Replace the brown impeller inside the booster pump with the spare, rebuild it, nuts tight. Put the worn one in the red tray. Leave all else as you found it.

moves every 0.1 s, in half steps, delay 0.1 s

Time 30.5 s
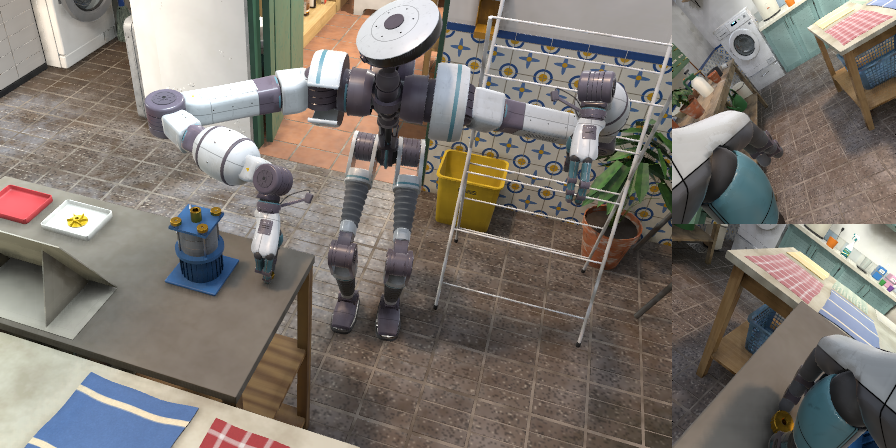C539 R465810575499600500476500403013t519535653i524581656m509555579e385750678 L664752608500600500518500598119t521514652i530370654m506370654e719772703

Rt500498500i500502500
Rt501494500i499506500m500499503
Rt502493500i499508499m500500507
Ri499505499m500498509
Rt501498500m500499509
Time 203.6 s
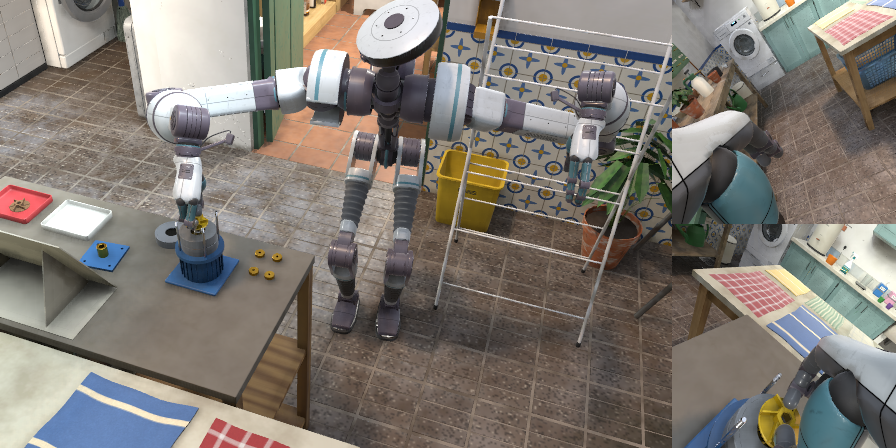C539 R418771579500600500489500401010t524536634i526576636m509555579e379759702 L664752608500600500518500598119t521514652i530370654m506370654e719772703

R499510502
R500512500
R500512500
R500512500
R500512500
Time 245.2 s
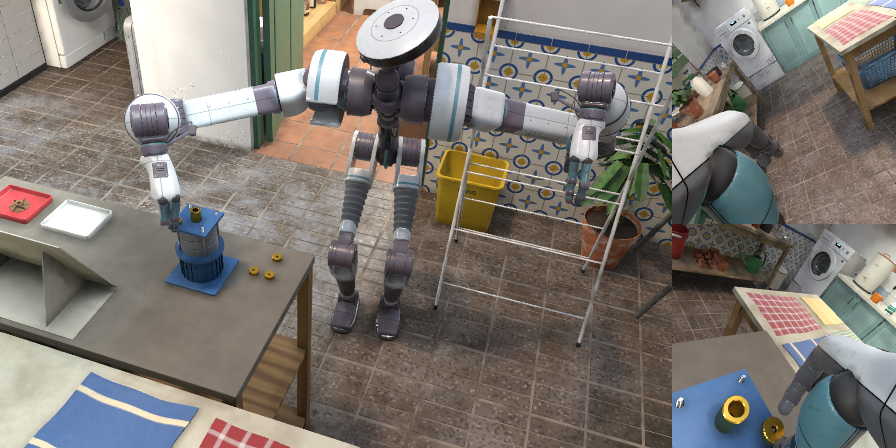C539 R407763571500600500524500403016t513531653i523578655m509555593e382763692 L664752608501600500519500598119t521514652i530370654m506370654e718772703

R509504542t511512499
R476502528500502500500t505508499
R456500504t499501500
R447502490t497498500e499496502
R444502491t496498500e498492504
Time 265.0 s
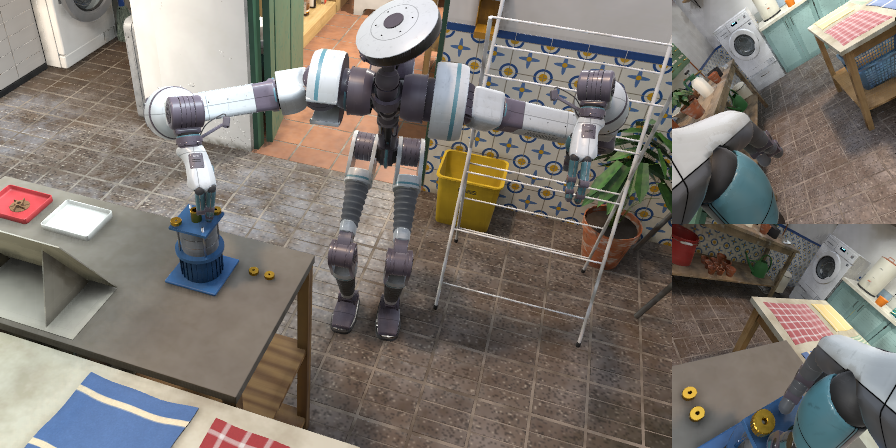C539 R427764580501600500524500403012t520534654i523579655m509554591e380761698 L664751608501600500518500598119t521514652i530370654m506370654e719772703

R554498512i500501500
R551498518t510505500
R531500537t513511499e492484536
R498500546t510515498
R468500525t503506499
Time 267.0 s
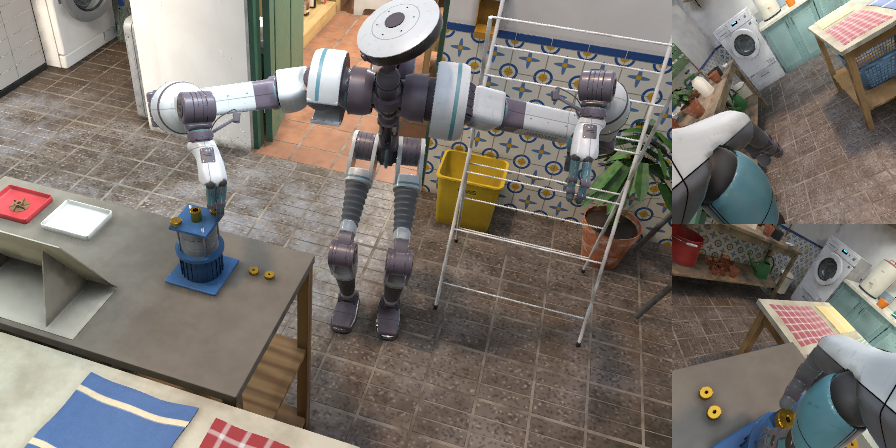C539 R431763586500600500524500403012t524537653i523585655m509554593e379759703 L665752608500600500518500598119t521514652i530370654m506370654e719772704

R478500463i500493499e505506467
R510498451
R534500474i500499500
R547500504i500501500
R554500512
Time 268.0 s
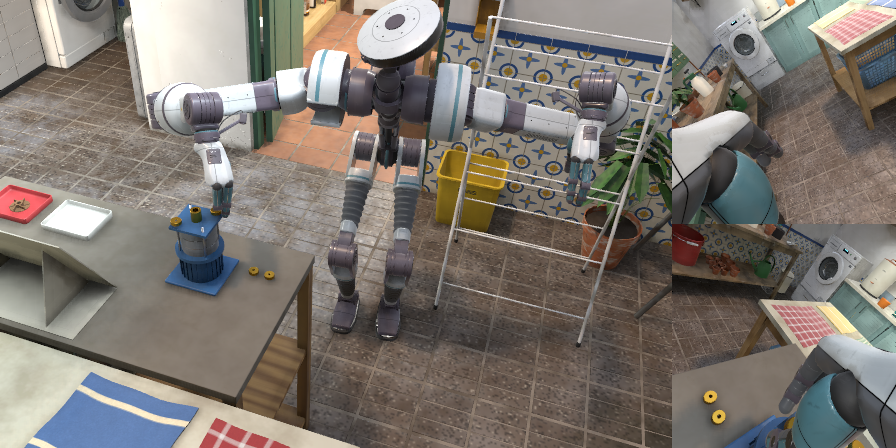C539 R435764587499600500524500403009t525538653i523580655m509554593e380760701 L665752608500600500518500598119t521514652i530370654m506370654e719772703

R445502489t497497500
R451502486t497497500
R478502463t498498500i500494499
R510498451
R535502472i500499500
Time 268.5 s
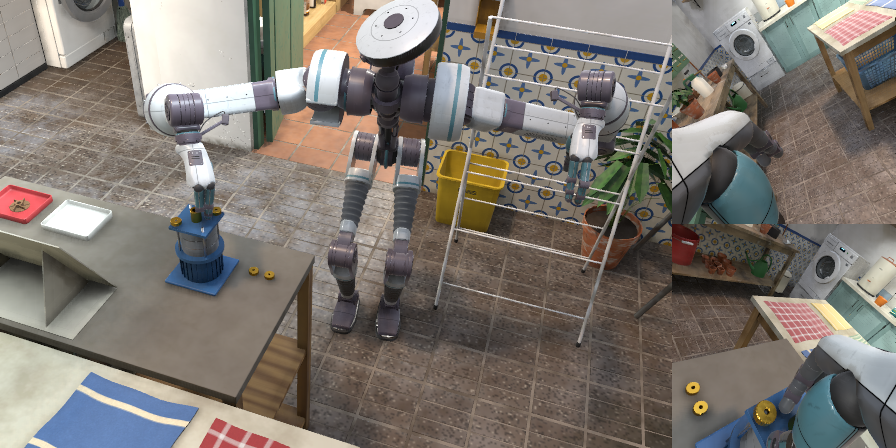C539 R426763582501600500524500403011t522536653i523580655m509554593e379760702 L664751608501600499518500598119t521514652i530370654m506370654e719772703

R547502504
R556500513t504503500i500501500e502498490
R552500516t510505500
R529500536t513511500
R505504551t510515499
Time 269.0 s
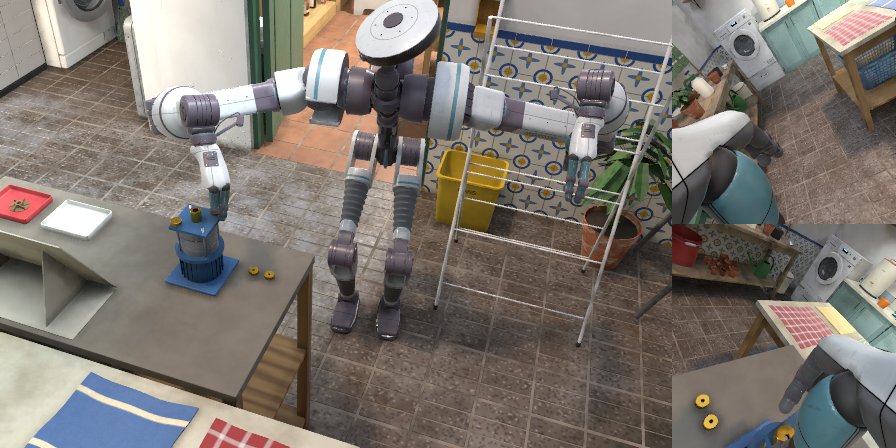C539 R435763583500600500524500403018t519529654i523580655m509554593e381761696 L664751609501600499518500598119t521514652i530370654m506370654e718772703

R492500540t503506499
Rt498500500
Rt497497500
Rt497497500
hold
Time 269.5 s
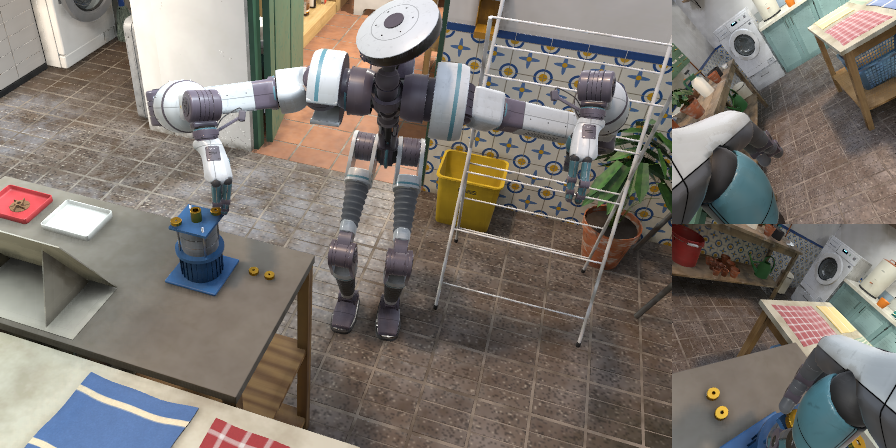C539 R435764589500600500524500403010t523537653i523580655m509554593e379759704 L664752608500600500518500598119t521514652i530370654m506370654e719772703

hold
hold
R499500502
R499500502
hold
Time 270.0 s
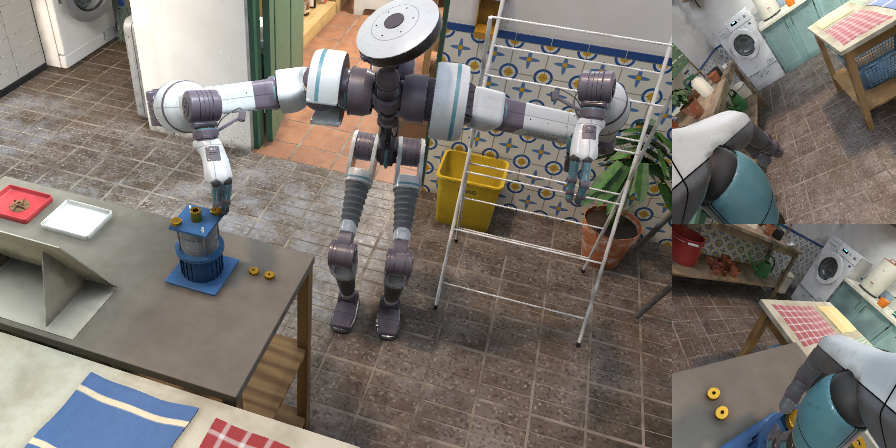C539 R435764589500600500524500403011t522536653i523580655m509554593e379759704 L664752608500600500518500598119t521514652i530370654m506370654e719772703

hold
R482500487t500501500i500499500
R463500476t500503500i500498500
R448500480t500508498i500493498m500500497
R443502489t501512497i501486496m500499496
R466502475t501511497i502483496
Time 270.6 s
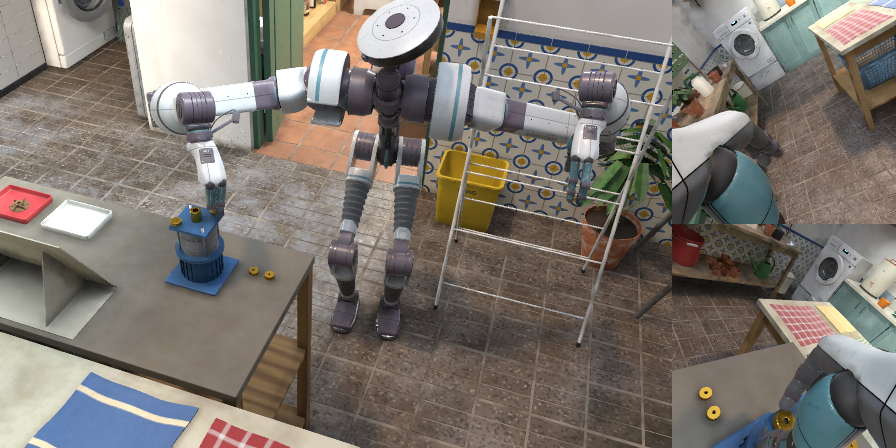C539 R430763586500600500525500403010t522539653i523584655m509554592e379759703 L665752608500600500518500598119t521514652i530370654m506370654e719772704

R496500456m500500496
R528498469t500504499m500500496
R543500498t498488503i498511503m500500503
R553502514t501485504m500500503
R556502513t506483505e502500487
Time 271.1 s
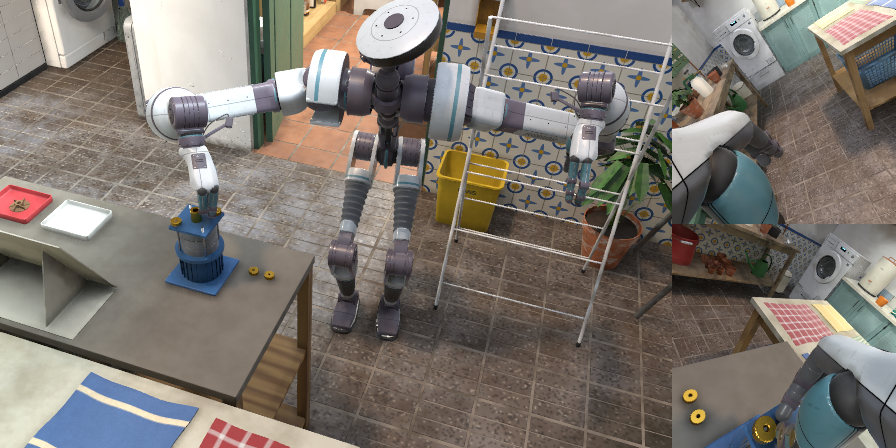C539 R429763581500600500524500403000t514549649i525569652m509554587e380762697 L664752607501600500519500598119t521514652i530370654m506370654e718772703

R540506532t513484505m500500503
R510514549m500500503
R477516534t514493502
R457504502t503503500
R448500489t499506499
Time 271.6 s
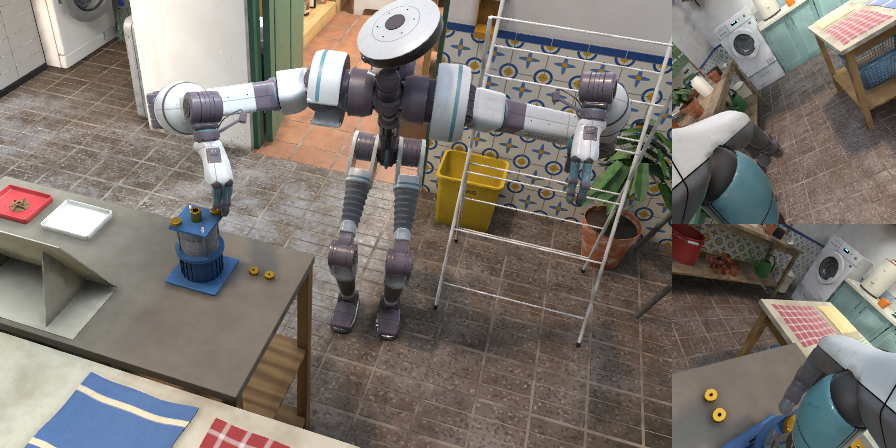C539 R434763588499600500524500403016t523530654i523580655m509554592e379759703 L665752608500600500518500598119t521514652i530370654m506370654e719772703

R445502489i500495499m500501500
R466502475i500493499
R497500454t499502500i501493499
R529500467i500498500
R544502496i500501500
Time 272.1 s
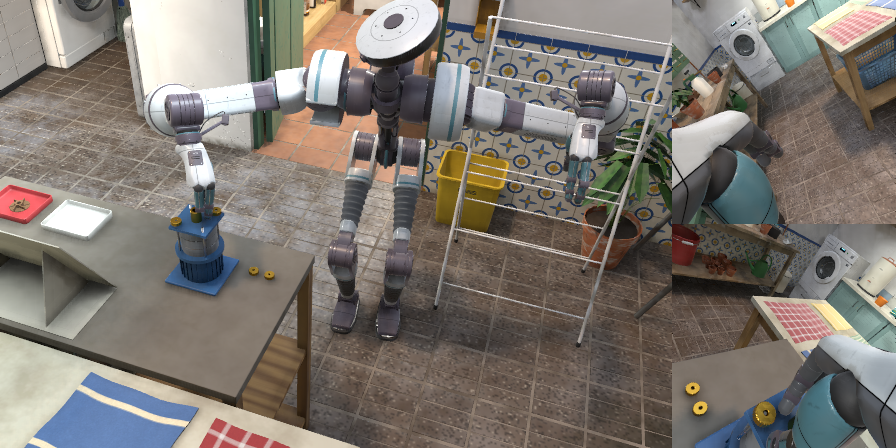C539 R426763582501600500524500403010t522536654i523578655m509555593e380761700 L664751609501600499518500598119t521514652i530370654m506370654e719772703

R551498513
R556500513t508503500
R538502527t512508499e496490518
R510504545t513513498
R475502530t506509498
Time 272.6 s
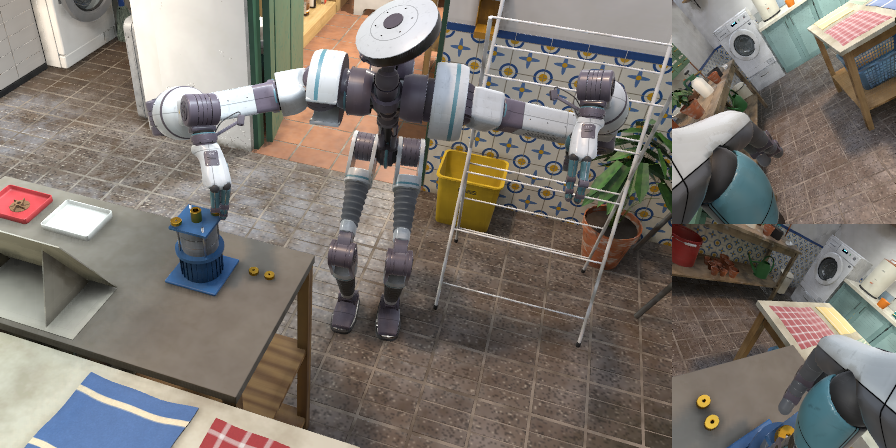C539 R436763584500600500524500403015t520532654i523579655m509555593e380762696 L664751608501600500518500598119t521514652i530370654m506370654e719772703

R456500504t499501500
R448502489t497498501
R443504489t496497501
R465504472i499494499
R497500454i500493499
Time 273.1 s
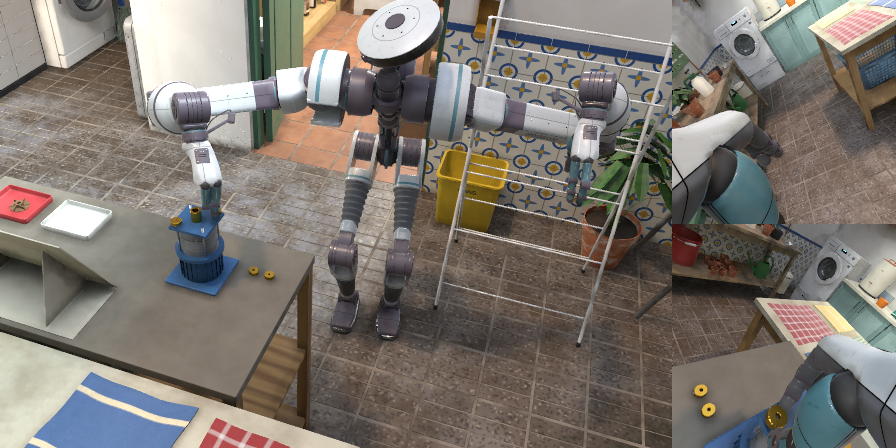C539 R427763586500600500524500403011t522537653i523584655m509555593e379759704 L665752608500600500518500598119t521514652i530370654m506370654e719772703

R529500467i500498500
R544500496i500501500
R551500513t502501500i500501500
R556500513t508502500i500501500
R539502530t511504500
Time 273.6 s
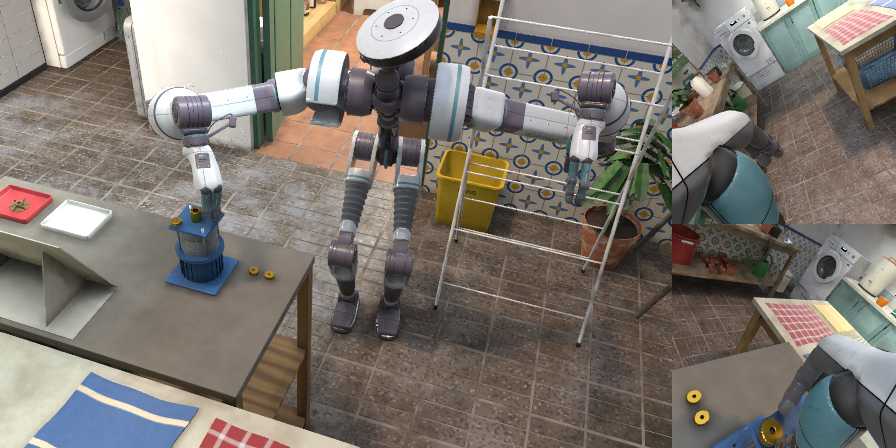C539 R431763581500600500524500403012t509535652i523579655m509555593e380762697 L664752608501600500519500598119t521514652i530370654m506370654e718772703

R514508546t514508500
R479508530t512509499
R459502503t504501500
R448500489t500499500e497490516
R443502489t497498500
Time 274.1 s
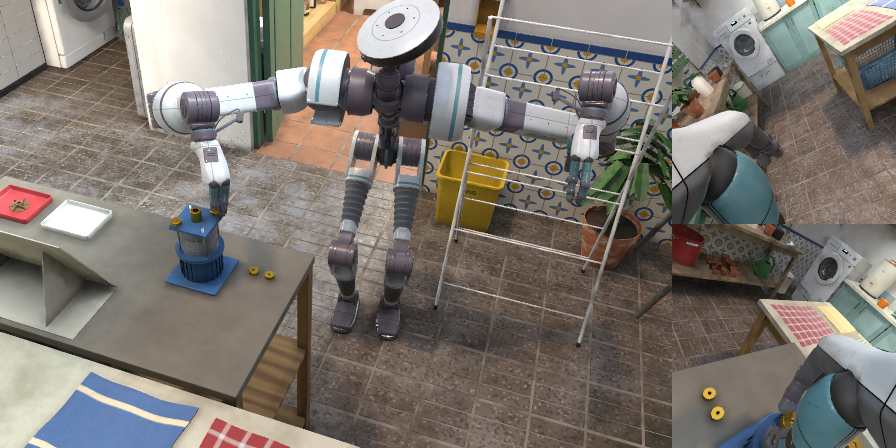C539 R433763587500600500524500403009t525539653i524582655m509555593e379760702 L665752609500600500518500598119t521514652i530370654m506370654e719772703

R464500474i499493499
R497498454i500493499
R529500467i500498500
R538502498i500501500
R529502523
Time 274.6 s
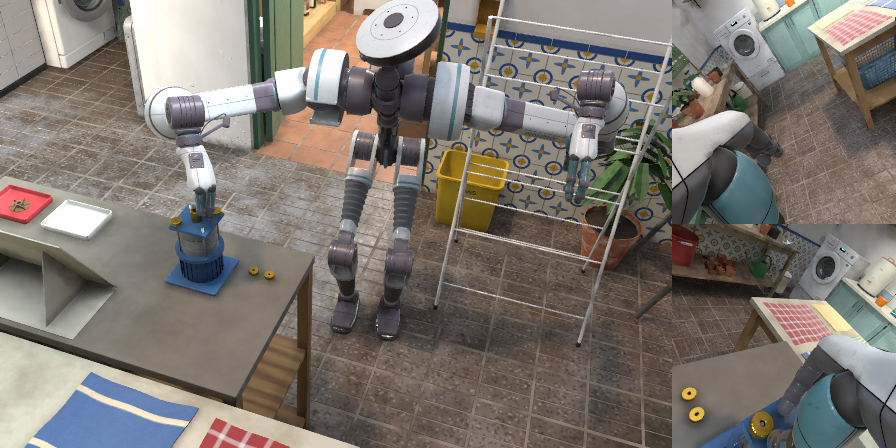C539 R427763580501600500524500403010t520536653i523577655m509555593e380762697 L664752608501600500518500598119t521514652i530370654m506370654e718772703

R515504525t507502501
R507506514t510503501
Rt508504501
Rt506504500
R503502499t505506499
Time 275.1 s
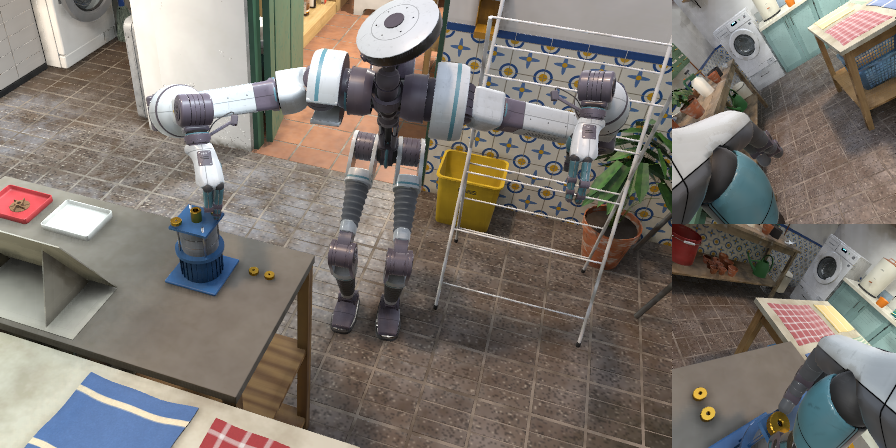C539 R430764584500600500524500403013t521534654i523579655m509555593e380761700 L664752608500600500518500598119t521514652i530370654m506370654e719772703

hold
Rt500505499i501496500
Rt498504499i500495500
Rt499509498i501494499m500500499
Rt501517496i502489496m500499496
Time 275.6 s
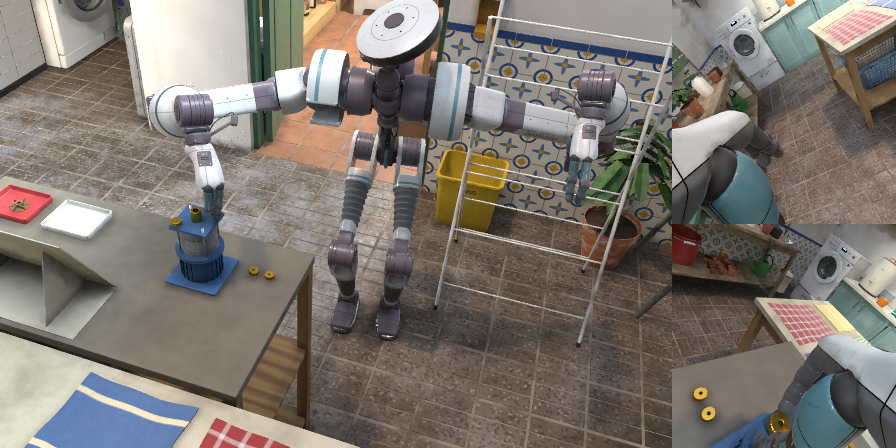C539 R431764584500600500524500403013t522533654i523578655m509555593e380761700 L664752608500600500518500598119t521514652i530370654m506370654e719772703

Rt502523494i503484494
Rm500500496
R503500499500510500500m500500496
R503500499500528500500t502521494m500500496
R501498498500540500500m500500496
